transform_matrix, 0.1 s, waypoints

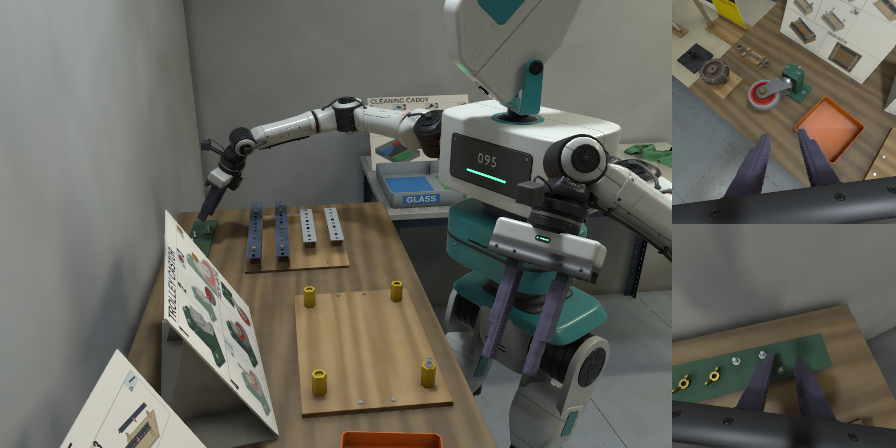R 439 -758 72, 31 -41 -86, -80 -60 0, 32. L 504 364 270, 48 13 -87, 26 -97 0, 43. Base. Camera 1032 738 728, -52 -75 -41, -82 58 -2
right matrix: 0.516 -0.798 0.312 0.439 -0.683 -0.603 -0.413 -0.758 0.517 0.000 -0.856 0.072; gripper: 0.032
left matrix: 0.836 0.257 0.485 0.504 0.223 -0.966 0.129 0.364 0.502 0.000 -0.865 0.270; gripper: 0.043
base: 0.000 0.000 0.000

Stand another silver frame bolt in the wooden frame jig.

right matrix: 0.517 -0.797 0.312 0.439 -0.679 -0.604 -0.417 -0.757 0.521 0.004 -0.854 0.072
left matrix: 0.838 0.244 0.489 0.504 0.209 -0.970 0.125 0.364 0.505 -0.003 -0.863 0.270
